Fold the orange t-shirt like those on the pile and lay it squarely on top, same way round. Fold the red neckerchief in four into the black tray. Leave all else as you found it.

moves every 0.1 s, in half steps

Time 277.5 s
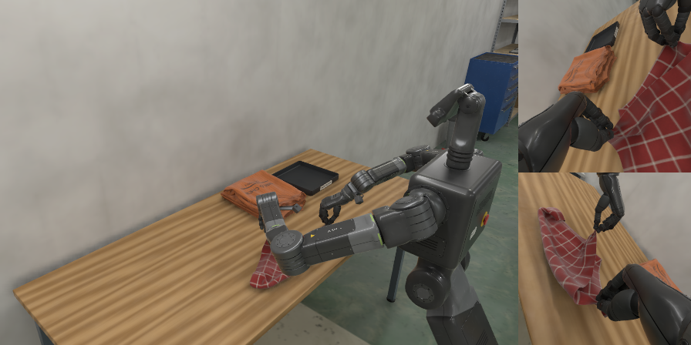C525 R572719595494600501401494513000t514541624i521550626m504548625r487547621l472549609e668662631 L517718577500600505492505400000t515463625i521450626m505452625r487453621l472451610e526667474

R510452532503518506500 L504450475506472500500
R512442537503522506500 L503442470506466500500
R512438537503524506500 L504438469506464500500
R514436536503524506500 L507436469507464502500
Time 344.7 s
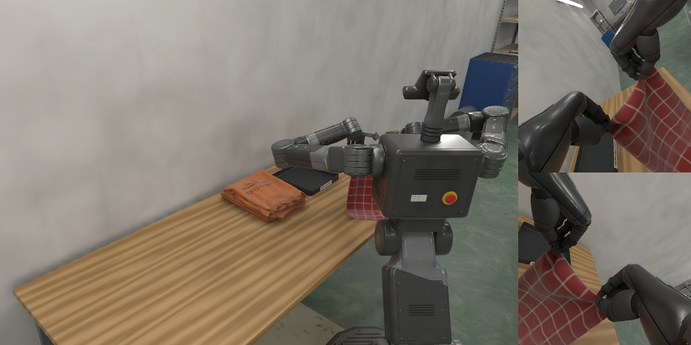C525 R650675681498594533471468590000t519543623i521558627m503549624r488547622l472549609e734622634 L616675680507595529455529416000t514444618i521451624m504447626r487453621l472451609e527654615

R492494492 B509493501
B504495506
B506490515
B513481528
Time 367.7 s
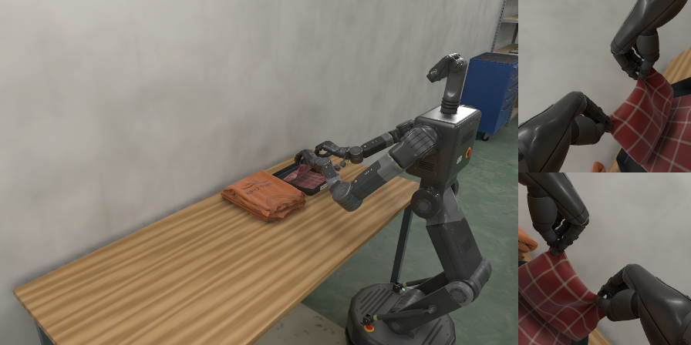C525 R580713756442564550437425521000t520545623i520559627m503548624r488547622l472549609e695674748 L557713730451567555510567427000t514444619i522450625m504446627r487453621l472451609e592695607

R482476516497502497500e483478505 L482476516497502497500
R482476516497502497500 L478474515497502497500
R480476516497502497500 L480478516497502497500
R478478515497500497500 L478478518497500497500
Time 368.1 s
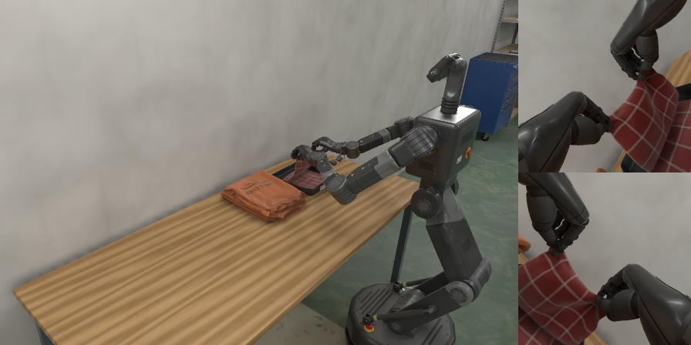C525 R576709759444566550436427523000t520545623i520559627m503548624r488547622l472549609e692670749 L552709733453570554511565425000t514444619i522450625m504446627r487453621l472451609e587690610

R478480518497500497500 L478480518497500497500
R475482520497500497500 L475482520497500497500
R474484522497502497500 L472482523497500497500
R471484524497500497500 L471484524497500497500
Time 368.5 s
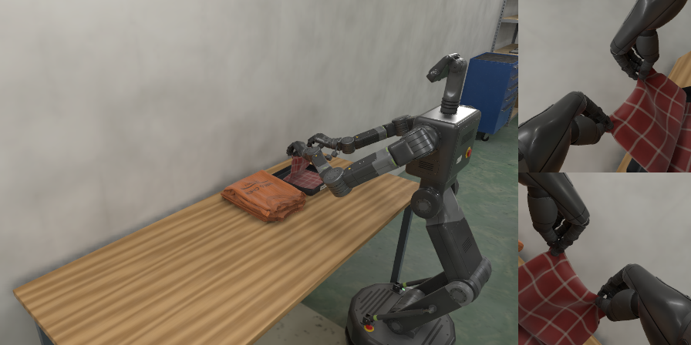C525 R570706764445568548434429525000t520545623i520559627m503548624r488547622l472549609e688667748 L547706738455572553513564424000t514444619i522450625m504446627r487453621l472451609e583684615

R469484526497500497500 L469484526497500497500
R474488522497500497500e472482493 L474488522497500497500
R480492516497500497500 L478490518497500497500
R488496511 L488498508
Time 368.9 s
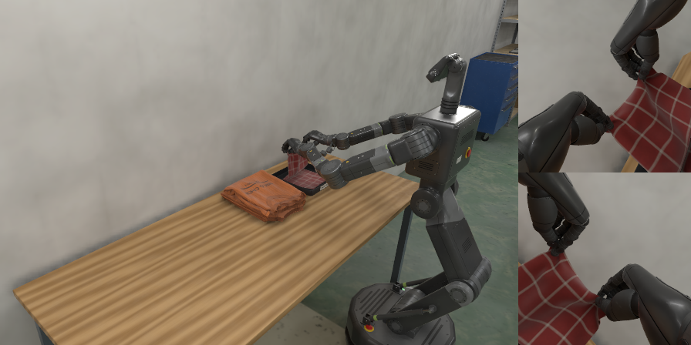C525 R565705768447570547432431526000t520544623i520559627m503548624r488547622l472549609e683664747 L541705742456574551514562423000t514444619i522450625m504446627r487453621l472451609e581678621

R497506503499500499500 L497506503499500499500
R506520497 L504520496
R510528493 L510528493
R515530489503500503500 L513530488501500501500
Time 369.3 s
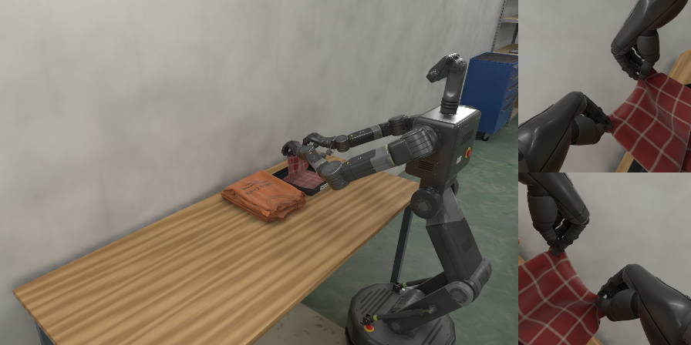C525 R565709768447571547432432527000t520544623i520559627m503548624r488547622l472549609e682666746 L542709742457574551514562422000t514444619i522450625m504446627r487453621l472451609e582679622

R518524484 L519524485503500503500
R523520481503500503500 L522518482504500504500
R526516481503500503500 L525516480
R528518480503500503500e515514502 L526518478503500503500
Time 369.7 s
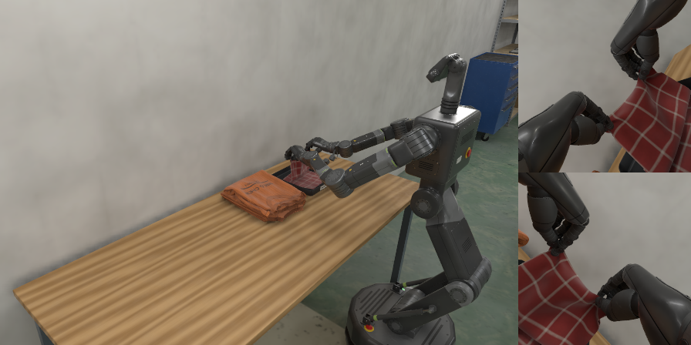C525 R570714764445569548434430525000t520544623i520559627m503548624r488547622l472549609e686671746 L546714738455572553513563424000t514444619i522450625m504446627r487453621l472451609e586686618

R526518478504500504500e514512501 L526518478503500503500
R525518480504500504500 L526518478504500504500
R525518480504500504500 L525516480504500504500e525530480
R525518483504500504500 L526518481504500504500e526530481
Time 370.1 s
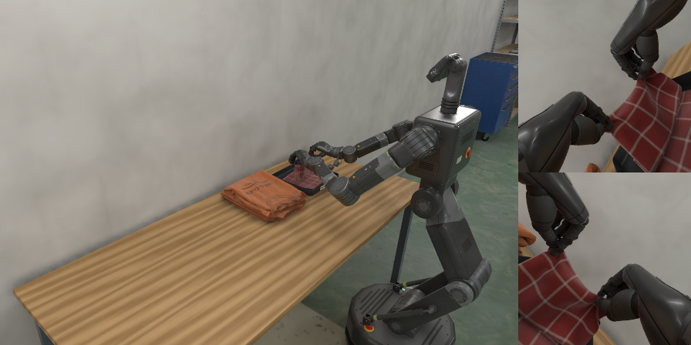C525 R574718760443566550436427523000t520545623i520559627m503548624r488547622l472549609e689673746 L551718734453570554511565425000t514444619i522450625m504446627r487453621l472451609e591693614

R525518480504500504500 L523516481505500506500
R523516481504500504500 L525518483504500504500
R522514482504500504500 L522514482504500504500
R519512485 L519512485504500504500
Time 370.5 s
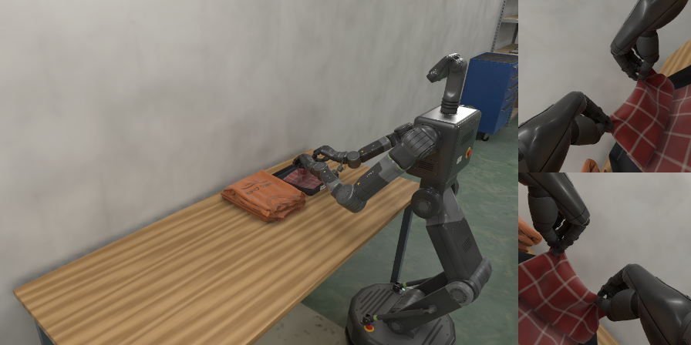C525 R579721757441563551438425521000t520545623i520559627m503548624r488547622l472549609e692677745 L555721731451567556509568427000t514444619i522450625m504446627r487453621l472451609e597699610

R515508489503500503500 L513508488
R509504495 L509502495
hold
hold
hold
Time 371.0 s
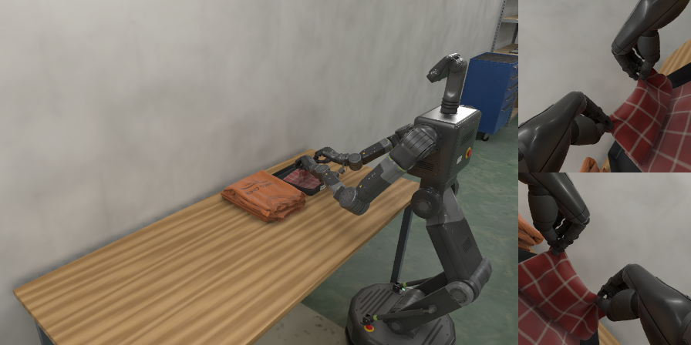C525 R580722756441562552439424520000t520545623i520559627m503548624r488547622l472549609e693679745 L557722730451566557508569428000t514444619i522450625m504446627r487453621l472451609e600702609

L501498499
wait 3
R503498497 L503498497
R506498495 L506500495501500501500
R509500492 L509502492
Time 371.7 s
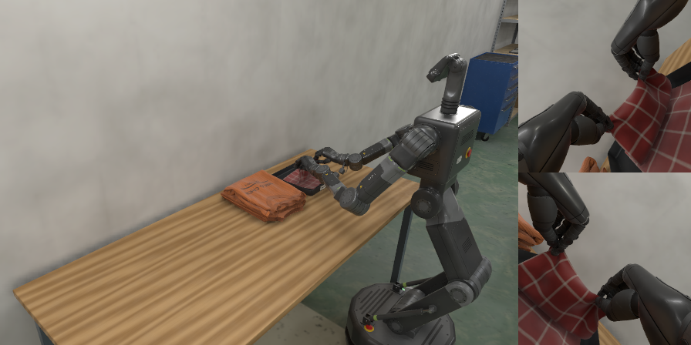C525 R581722755441562552439424520000t520545623i520559627m503548624r488547622l472549609e694679745 L557722729450565557508569428000t514444619i522450625m504446627r487453621l472451609e601702609

R510502490501500501500 L513502491
R510502493 L512500492501498501500
R510502493 L512502492
R509502492 L512504492501500501500
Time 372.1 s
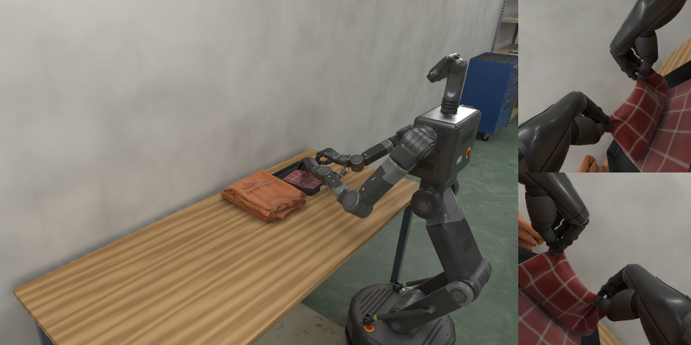C525 R582723754440561552439423520000t520545623i520559627m503548624r488547622l472549609e695680745 L559723728450565557508569428000t514444619i522450625m504446627r487453621l472451609e604704607

R510502490501500501500 L509502492500500503500
R509502492 L509502492
R510502493 L512502492501500501500
R510502493 L512502492
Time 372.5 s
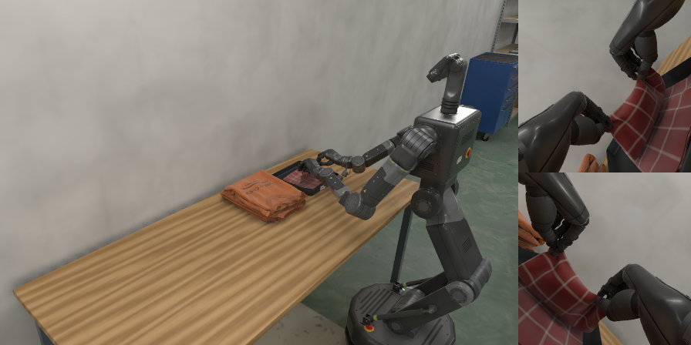C525 R584724753440560553439423519000t520545623i520559627m503548624r488547622l472549609e696681745 L561724727449564557507570429000t514444619i522450625m504446627r487453621l472451609e606706606

R510504493501500501500 L512504492501498501500
R509504492 L509502492501498501500
R509504492e501498501 L512504492
R509502492501498501500 L510504490501500501500
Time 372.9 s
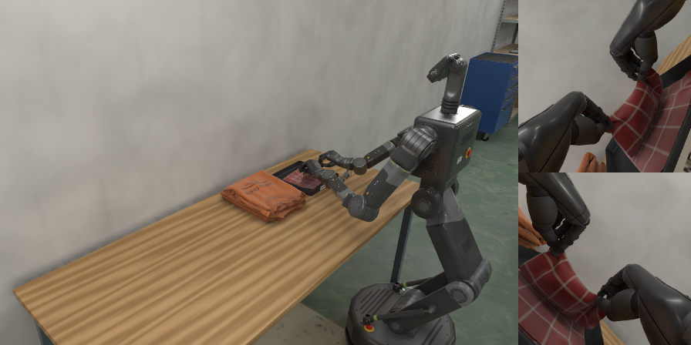C525 R586725751440560553440422519000t520545623i520559627m503548624r488547622l472549609e697681744 L563725725448563557507570429000t514444619i522450625m504446627r487453621l472451609e609708605

R510502493 L509504492
R512504492 L509502492501500501500
R509502492501500501500 L512502492
R509502492 L512504492501498501500
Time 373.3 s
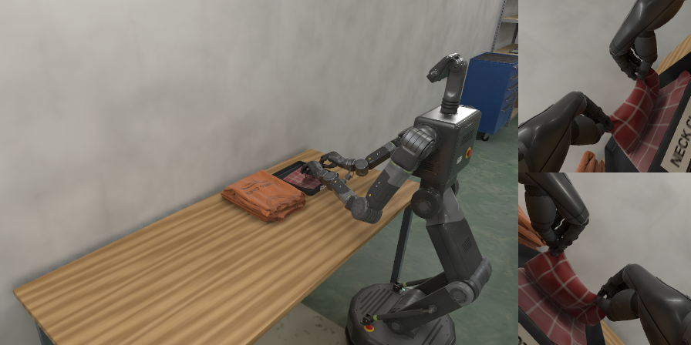C525 R587726750439559553440422518000t520545623i520559627m503548624r488547622l472549609e698682745 L565726724447562558507571430000t514444619i522450625m504446627r487453621l472451609e612709604

R509504492 L509502492
R510504493501500501500 L509504492501498501500
R509504492501498501500 L509502492
R509504492 L512506492501500501500
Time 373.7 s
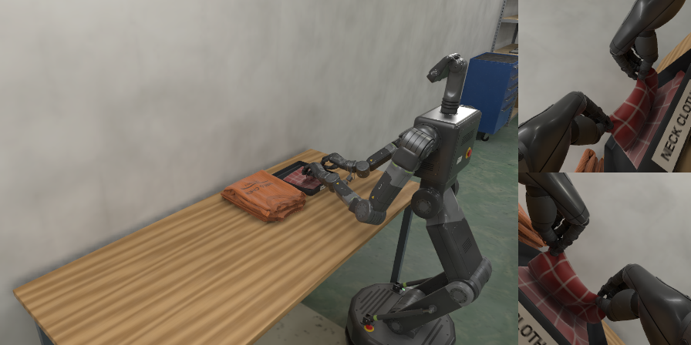C525 R589727749438558553441421517000t520545623i520559627m503548624r488547622l472549609e699683744 L566727722446562558507571430000t514444619i522450625m504446627r487453621l472451609e616711603

R509504492501498501500 L512504492
R510504493 L509504492500500503500
R510504493501500501500 L509504492500498503500
R507504493501500501500 L509504492501498501500
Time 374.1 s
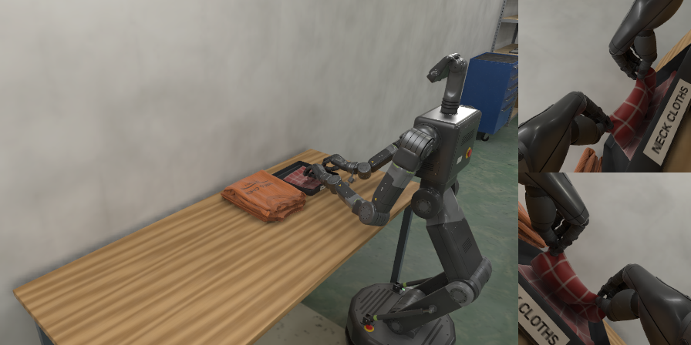C525 R591729748437557553441421516000t520545623i520559627m503548624r488547622l472549609e700683744 L568729721445561557506572430000t514444619i522450625m504446627r487453621l472451609e620713602

R506504495 L507502493
L504500496501500501500
L503500497
R501498499
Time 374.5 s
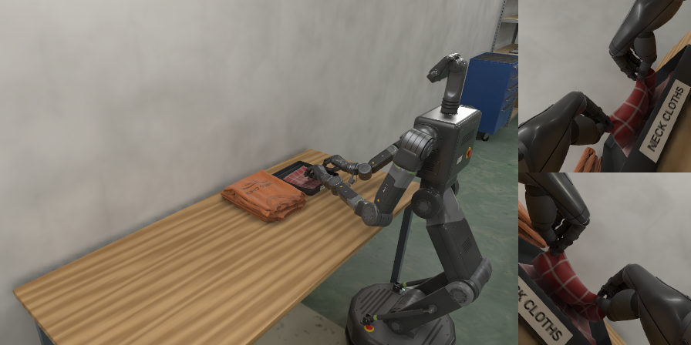C525 R591729747437557553442420516000t520545623i520559627m503548624r488547622l472549609e701684744 L569729720445560558506572431000t514444619i522450625m504446627r487453621l472451609e623714603

hold
Rt500531482
Rt499521489i499479491m501499498r499504500l500504500 L501496499t502504501i499502498m500503496r500495501l500496501
R501496499t496501498i500496497m501509500r499512500l499510501 Lt501518504i500491501m500494498r500489501l499489501
R501494499t495485502i501505498m501513501r500516500l500516500 L500494500t501526505i499486500m500488499r500484501l500484500
Rt494482502i502506498m500515502r501511500l500512500 Lt501531507i500486501m501488499r501489500
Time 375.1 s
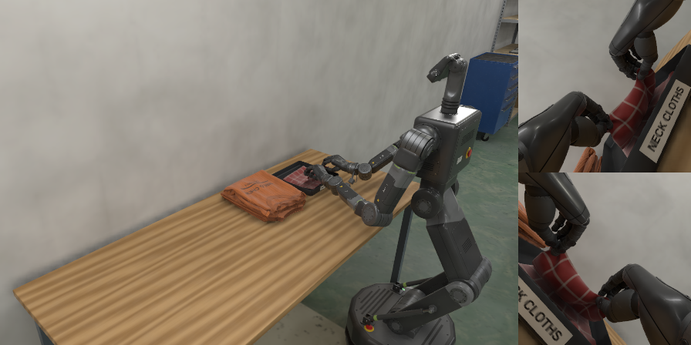C525 R591729747437557553442420516000t519543622i520560626m504555623r487557622l471559610e701684744 L569729721445560558506572431000t514444616i522450624m503444625r487443622l471441610e623714602

Rt495481502i501507499m500514502r500509500l501506499 L501494499t502536509i500486502m501488500r500492499l501494499
R501496499t498492501i500504500m500507501l501505500 Lt503527505i499490501r500495499l501496500
R501494499t500499500i500501500m500501500 L501494499t501505501i499497500m500499500
R501494499 Lt500496499m500502500
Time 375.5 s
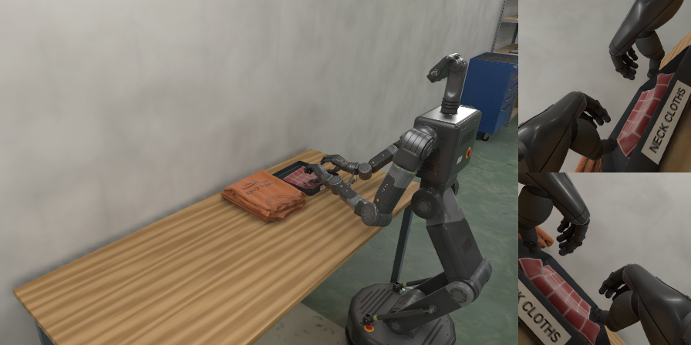C525 R591728747437557553442420516025t514526625i521566625m504567625r487566622l473567610e701684744 L569729721445560558506572431030t516479625i521435625m504432625r488435621l473433609e622713602

R507494493i500499500 L507494493t499493499l500499500
R515492486 L515492486
R519490482 L519490482
R519490482 L519490482t500499500
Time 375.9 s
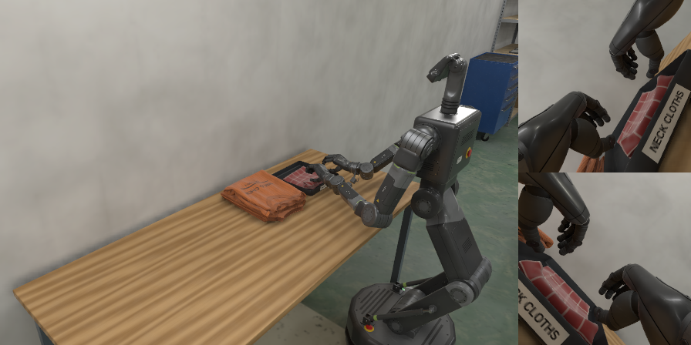C525 R593727745437557553442420516022t515528624i521565625m504565625r487566622l473568610e703684744 L571727719445560558506572431023t515472624i521435625m504435625r488434621l473432609e622713599

R518492484e508496506 L519492482
R518490484 L518490484
R518482484 L519484482e490496474
R521476481 L521476481
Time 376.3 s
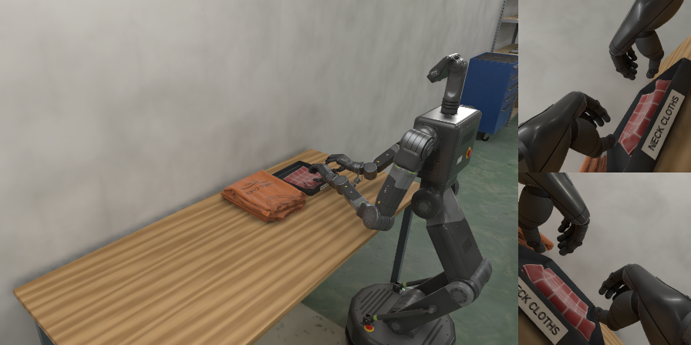C525 R597725742437557553442420516022t515528624i521565625m504565625r487566622l473568610e705683746 L575725716445560558506572431022t515472624i521435625m504435625r488434621l473432609e622713595

R521472481 L519472480
R521472481 L519472482
R513480488 L513480488
hold
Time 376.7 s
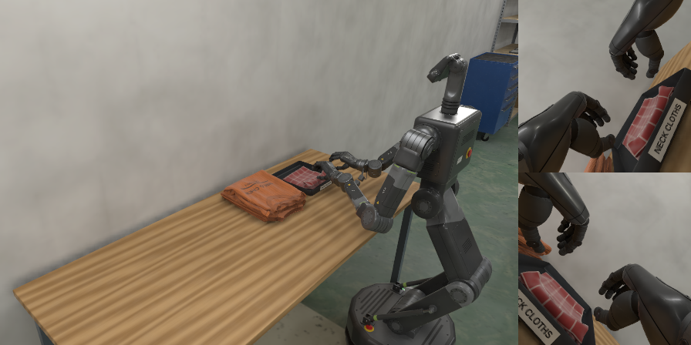C525 R601720739437557553442420516022t515528624i521565625m504565625r487566622l473568610e708682747 L578721712445560558506572431022t515472624i521435625m504435625r488434621l473432609e620712590

hold
hold
hold
L500498500
L499498501
